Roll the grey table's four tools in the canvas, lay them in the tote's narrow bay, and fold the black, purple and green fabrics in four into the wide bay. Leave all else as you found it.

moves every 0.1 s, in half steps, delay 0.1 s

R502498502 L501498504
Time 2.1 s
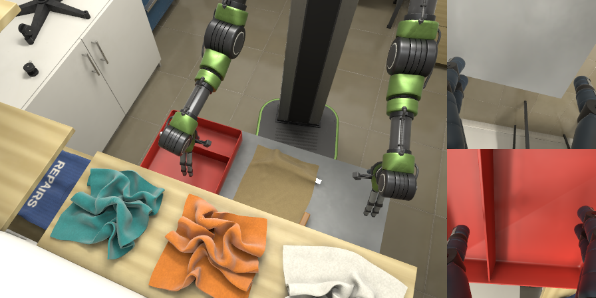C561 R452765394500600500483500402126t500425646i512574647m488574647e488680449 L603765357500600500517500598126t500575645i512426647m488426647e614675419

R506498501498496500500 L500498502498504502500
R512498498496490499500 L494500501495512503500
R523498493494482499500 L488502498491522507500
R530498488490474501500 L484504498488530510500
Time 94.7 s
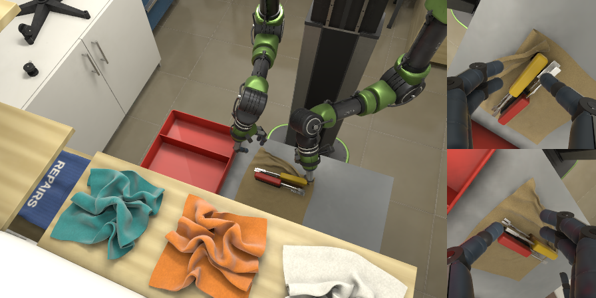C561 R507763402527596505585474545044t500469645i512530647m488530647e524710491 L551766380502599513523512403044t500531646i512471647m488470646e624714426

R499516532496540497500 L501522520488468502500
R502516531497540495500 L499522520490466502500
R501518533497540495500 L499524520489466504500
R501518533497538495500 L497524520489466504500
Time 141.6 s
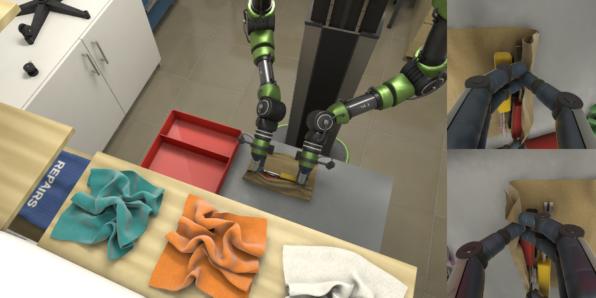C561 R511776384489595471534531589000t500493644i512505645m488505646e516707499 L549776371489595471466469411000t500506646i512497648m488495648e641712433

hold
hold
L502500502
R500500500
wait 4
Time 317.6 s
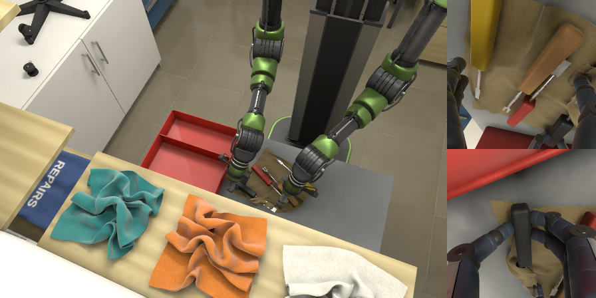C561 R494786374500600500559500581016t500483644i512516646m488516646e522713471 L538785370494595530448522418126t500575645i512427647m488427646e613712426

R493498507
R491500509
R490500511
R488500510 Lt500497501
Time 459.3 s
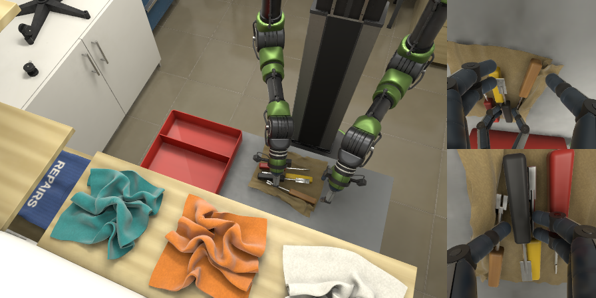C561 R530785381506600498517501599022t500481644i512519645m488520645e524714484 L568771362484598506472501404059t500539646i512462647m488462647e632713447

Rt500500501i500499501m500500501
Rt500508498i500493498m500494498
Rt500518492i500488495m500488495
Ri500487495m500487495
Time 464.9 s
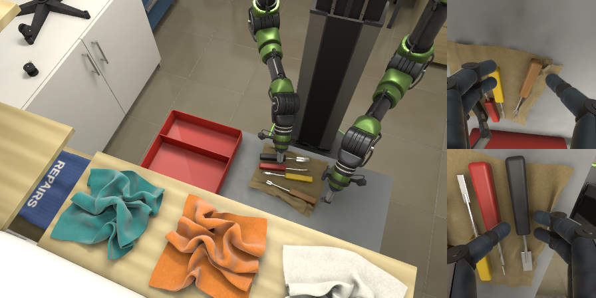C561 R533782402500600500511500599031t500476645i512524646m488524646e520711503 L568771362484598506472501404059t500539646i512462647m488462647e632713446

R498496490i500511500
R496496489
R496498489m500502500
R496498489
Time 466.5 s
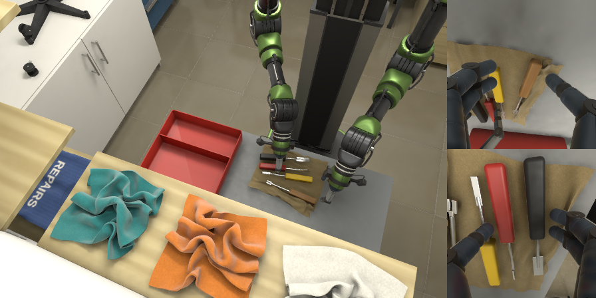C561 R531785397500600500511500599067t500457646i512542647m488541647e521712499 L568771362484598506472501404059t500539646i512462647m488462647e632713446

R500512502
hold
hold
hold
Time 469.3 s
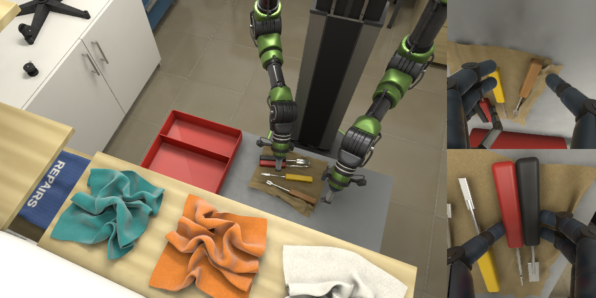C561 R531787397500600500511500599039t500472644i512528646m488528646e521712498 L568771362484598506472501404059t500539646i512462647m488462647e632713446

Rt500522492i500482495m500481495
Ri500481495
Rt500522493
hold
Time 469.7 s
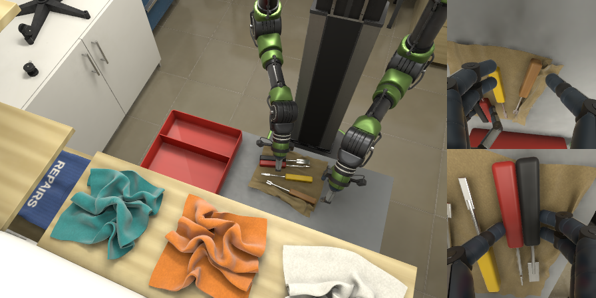C561 R531787397500600500511500599038t500473644i512528646m488528646e521712498 L568771362484598506472501404059t500539646i512462647m488462647e632713446

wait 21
Rt500521493
hold
hold
hold
hold
hold
hold
hold
hold
hold
hold
hold
hold
hold
hold
hold
Rm500481494
hold
hold
hold
hold
hold
hold
hold
hold
hold
R500498500 Lt500499500i500501500m500501500
R500492500 L498500502498500500500t500491500i500509500m500509500
R500484502 L492500503496502497500t500488500i500512500m500512500
R500472502 L488500502496504497500t500488500i500512500m500512500
R499466504500502500500 L483500504495506495500t500494498i500505499m500505499
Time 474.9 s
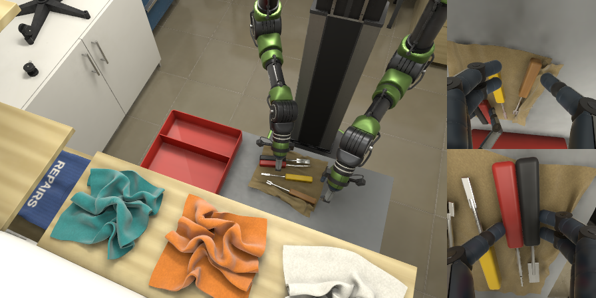C561 R531785397500600500511500599038t500473644i512528646m488528646e521712498 L567771362484599505472500404043t500530646i512470647m488470647e632713446

R493464505500508498500 L483502504495506495500t500497500i500503500m500503500
R489466508498514498500 L481504503495506495500t500493498i500505499m500505499
R482470510498520498500 L481504503494504497500t500487497i500510498m500510498
R480476511498524498500 L481504503494504497500t500497500i500503500m500502500
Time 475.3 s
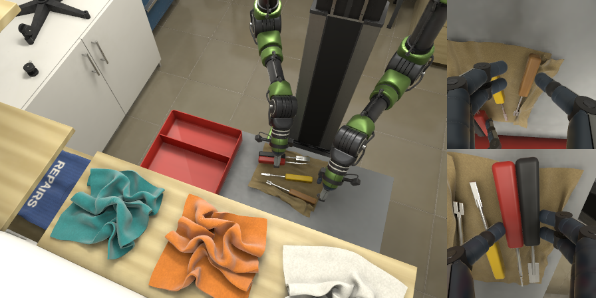C561 R530779398501600500516500599038t500473644i512528646m488528646e521711500 L564771363487599503468498405030t500523645i512476646m488476646e632713445

R478480509499528496500 L481504503494504497500t500505502i500498501m500498501
R478484509499528496500 L483504504494506497500t500508502
R480488509498528498500 L483504504494506497500
R482490510498528500500 L483504504494504497500i500499500m500499500
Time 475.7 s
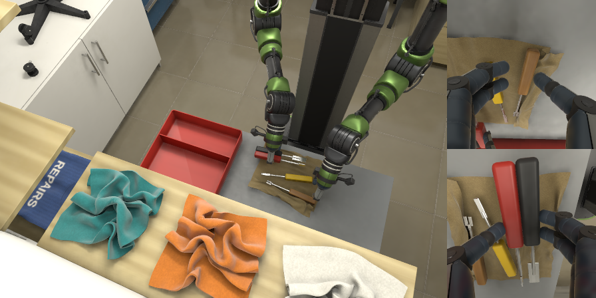C561 R526776400503600498532500595038t500473644i512528646m488528646e522711502 L561772363489599499465496406030t500524646i512477647m488477647e631713444

R482492510498528500500 L481506503494504497500
R482494510498528498500 L483506504494504497500
R482496510498528498500 L483508504497504495500
R485496508498526498500 L483508504496504497500
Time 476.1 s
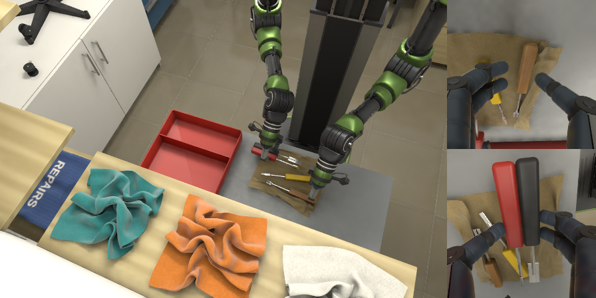C561 R523775401504600497548501588038t500473644i512528646m488528646e522710504 L558774363491600496463493407032t500525645i512476647m488476647e630714443

R485496508498526500500 L483508504496504497500
R485496508498528500500 L485508504496504497500
R485496508498528500500 L485508504496504497500
R485496508498528500500 L485510504496504497500
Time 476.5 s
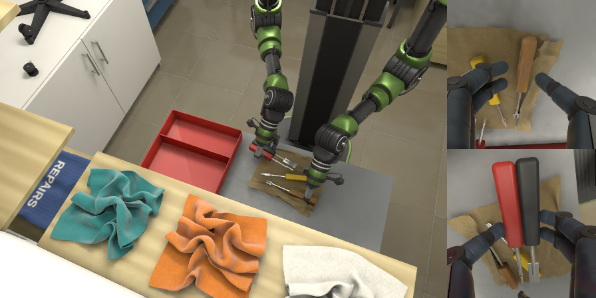C561 R520775402504600495562501578038t500473644i512528646m488528646e522710504 L555775364493600494460492408032t500525645i512476647m488476647e629714441

R485496508496528499500 L485512504496504497500
R485496508496528499500 L487512504
R487496508496528497500 L487510504496502497500
R487498508498526498500 L487510504496502497500
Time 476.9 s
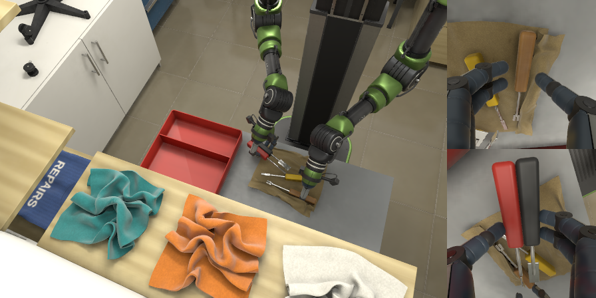C561 R517774403504600492575502566038t500473644i512528646m488528646e522710505 L552778364495600493458491409032t500525645i512476647m488476647e628714440

R485498508498526498500 L485510504496504499500
R485498508498526500500 L485512504496504499500
R489496506498522500500 L490510502
R491496507498518500500 L492506503
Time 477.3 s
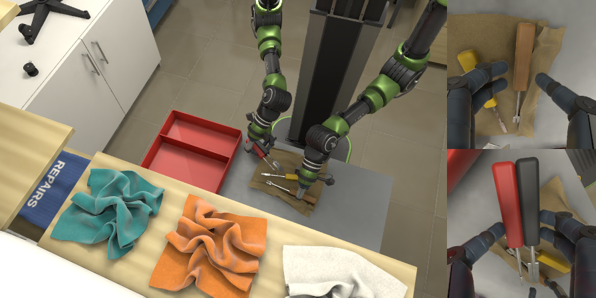C561 R514774404504599490585502553038t500473644i512528646m488528646e523710505 L550780364496599490456489411032t500525645i512476647m488476647e627714439

hold
hold
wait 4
Ri500481494
hold
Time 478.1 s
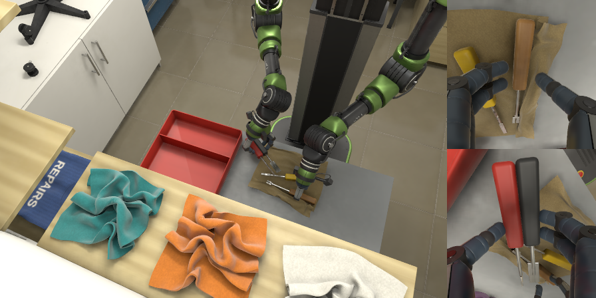C561 R513774405504599489588502548038t500473644i512528646m488528646e523710505 L549780364496599490456489411032t500525645i512476647m488476647e626714438

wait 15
Rt500521494
hold
hold
hold
hold
hold
hold
hold
hold
L502502502500500498500
L502508502
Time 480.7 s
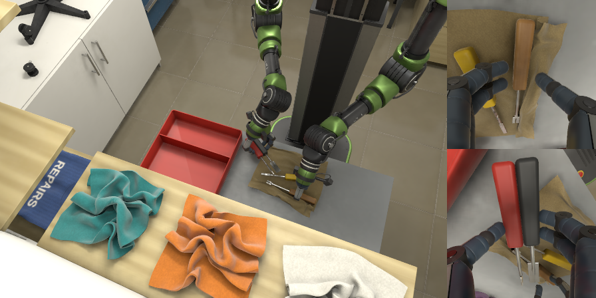C561 R513774405504599489588502548038t500472645i512528646m488528646e523710505 L549780364496599490456489411032t500525645i512476647m488476647e626714438

L502514502502500498500
L502518500504500499500
L502520500506500499500
L502520502506500499500
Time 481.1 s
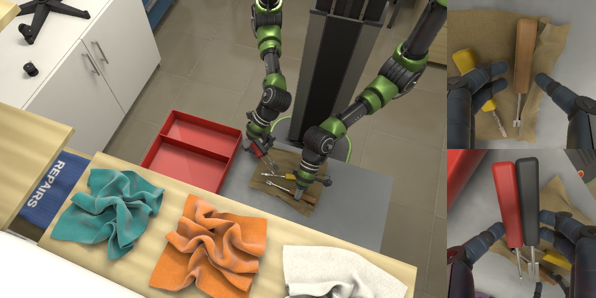C561 R513774405504599489588502548038t500472645i512528646m488528646e523710505 L549783365497600492456491411032t500525645i512476647m488476647e625714438

L502518502504500499500
L502514502
hold
hold
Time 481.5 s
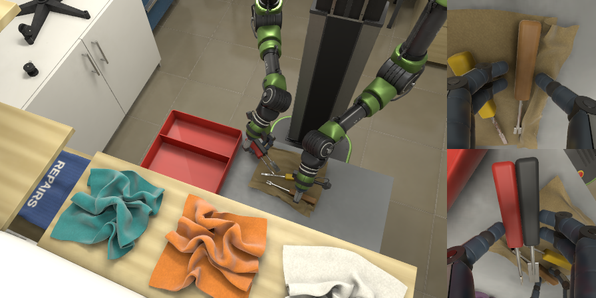C561 R513774405504599489588502548038t500472645i512528646m488528646e523710505 L549786365498600495456494410032t500525645i512476647m488476647e624714436

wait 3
Lt500499500i500501500m500501500
L500498500t500495500i500505500m500505500
L498498498t500491500i500509500m500509500
Lt500498499i500502499m500502499
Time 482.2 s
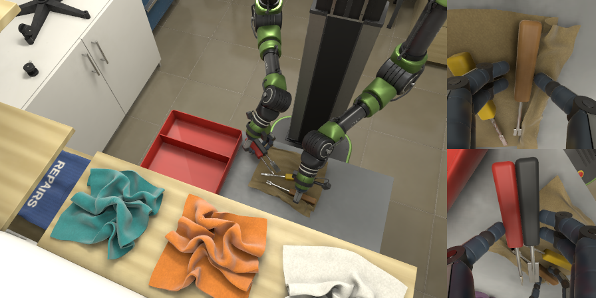C561 R513774405504599489588502548038t500472645i512528646m488528646e523710505 L549787364498600494456494410027t500523645i512479647m488478647e624714436

Lt500490497i500508498m500508498
Lt500497499i500502499m500502499
Lt500489497i500509498m500509498
Lt500482493i500515495m500515495
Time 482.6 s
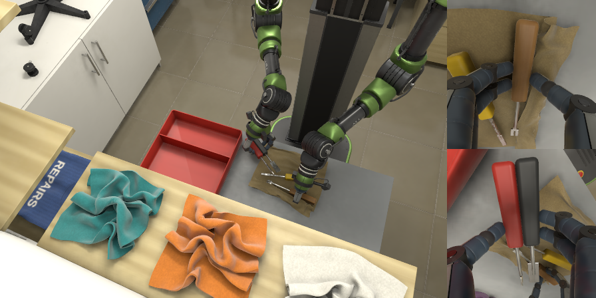C561 R513774405504599489588502548038t500472645i512528646m488528646e523710505 L549787364498600495456494410019t500518645i512482646m488482646e623714436

Lt500478490i500518493m500518493
hold
hold
hold
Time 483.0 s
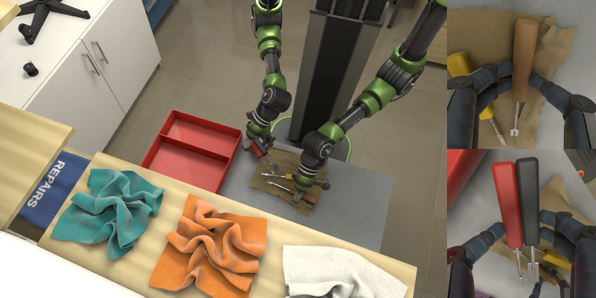C561 R513774405504599489588502548038t500472645i512528646m488528646e523710505 L549787364498600494456494410016t500516644i512483646m488483646e623714436

hold
L502494502
L502488502
L500482502
L499480504500498500500
L495482507502492500500
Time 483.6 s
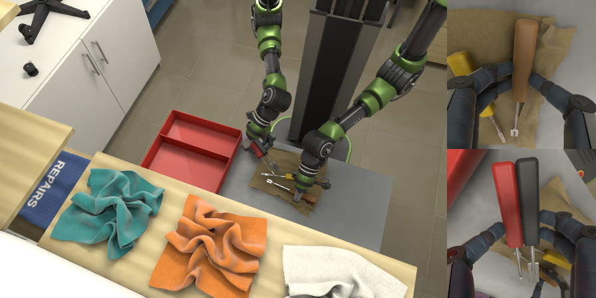C561 R513774405504599489588502548038t500472645i512528646m488528646e523710505 L549785364498600494456494410016t500516644i512483646m488483646e624714436

L493486509502486500500
L490492511500482500500
L490496513500482500500
L488500512500482502500
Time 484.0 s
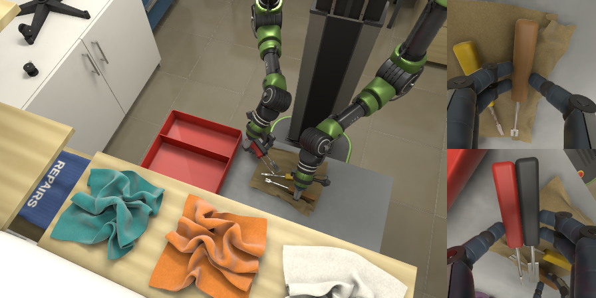C561 R513774405504599489588502548038t500472645i512528646m488528646e523710505 L547783365498600495462495407016t500516644i512483646m488483646e623714436

L488500512500480502500
L490500513500480502500
L490498513500482500500
L492500511500484500500
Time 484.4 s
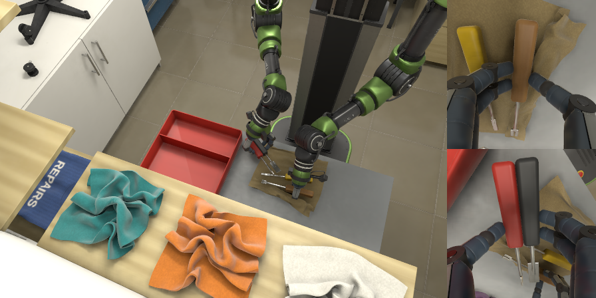C561 R513774405504599489588502548038t500472645i512528646m488528646e523710505 L545783367498600495474494404016t500516644i512483646m488483646e621713435

L493500509500488500500
hold
hold
hold
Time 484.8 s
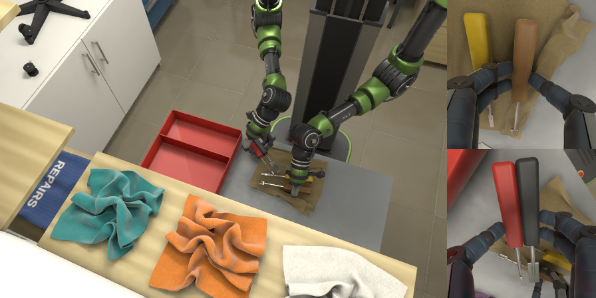C561 R513774405504599489588502548038t500472645i512528646m488528646e523710505 L544783369498600495481494402016t500516644i512483646m488483646e620713435

hold
hold
hold
hold
Rm500482495
hold
L502498502
Rt500521493
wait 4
L500498502500504500500
L500498502500508500500
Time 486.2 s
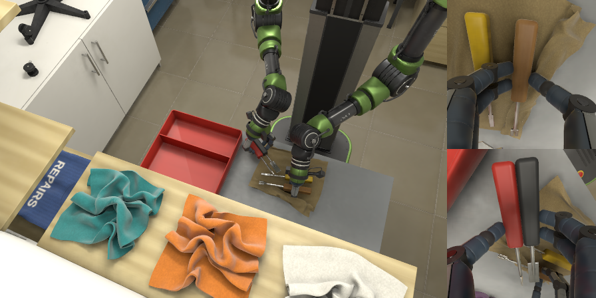C561 R513774405504599489588502548038t500473645i512528646m488528646e523710505 L544783369498600495481494402016t500516644i512483646m488483646e620713435

L500500502500514500500
L500500502500516500500
L499500504500520500500
L499500504498520500500
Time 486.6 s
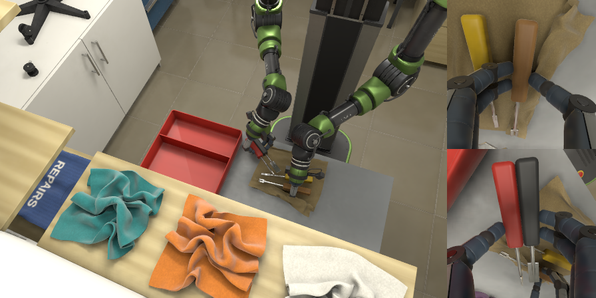C561 R513774405504599489588502548038t500473645i512528646m488528646e523710505 L543783369498600495473495404016t500516644i512483646m488483646e621713435

L497504504498520500500
L497508504500520500500
L499512504500514500500
L502514502500508500500
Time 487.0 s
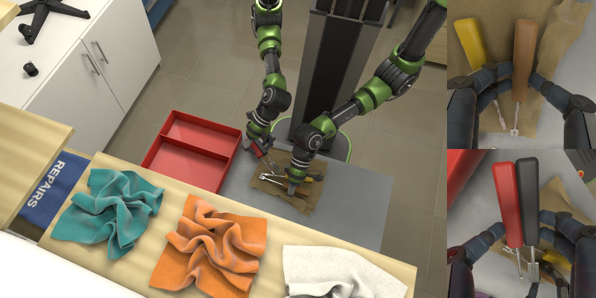C561 R513774405504599489588502548038t500473645i512528646m488528646e523710505 L543784369498600495462494408016t500516644i512483646m488483646e621713436

L502512502
L502508502500502500500t500485493i500513495m500513495
L502504502t500495498i500505499m500505499
L502502502t500501500i500499500m500499500
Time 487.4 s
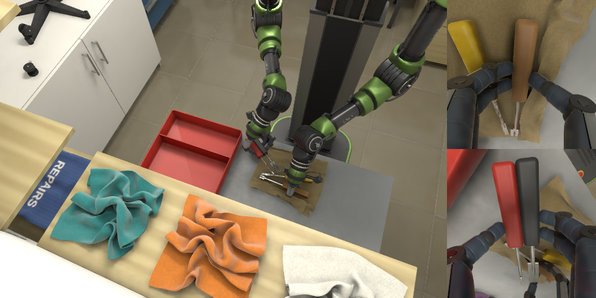C561 R513774405504599489588502548038t500473645i512528646m488528646e523710505 L543786370498600495459494409016t500517644i512483646m488483646e621713435

Lt500502500i500498500m500498500
Lt500502500i500497500m500497500
hold
Lt500501500m500498500
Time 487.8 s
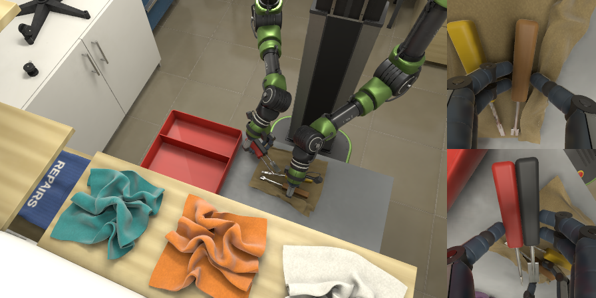C561 R513774405504599489588502548038t500473645i512528646m488528646e523710505 L543786370498600495459495409022t500520644i512481646m488481646e621713435

Lm500498500
L502498502
L502494502502498500500
L502486502502496498500
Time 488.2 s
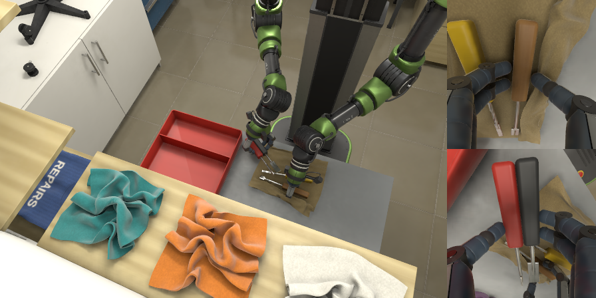C561 R513774405504599489588502548038t500473645i512528646m488528646e523710505 L543786370498600495459495409024t500520644i512480647m488479646e621713435

L500478500504494499500
L500474500507494497500
L500474500507494497500t500501500i500499500
L502480500504494499500t500505501i500495500m500496500
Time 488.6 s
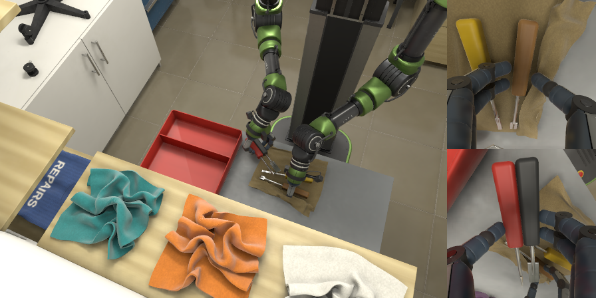C561 R513774405504599489588502548038t500473645i512528646m488528646e523710505 L543783370499600498462498407024t500520644i512480647m488479646e621713435

L501488504t500514501i500487500m500487500
L503494507t500522501i500479500m500479500
L503496508t500524500i500477500m500477500
L504498511t500517500i500483500
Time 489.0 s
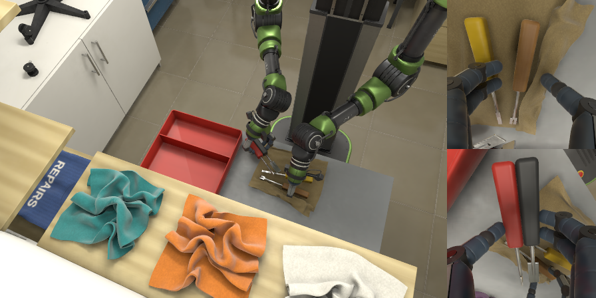C561 R513774405504599489588502548038t500473645i512528646m488528646e523710505 L543781370500600499464499407054t500536646i512465647m488465647e620713435

L504498513
L506500513
L506498513
L506498513
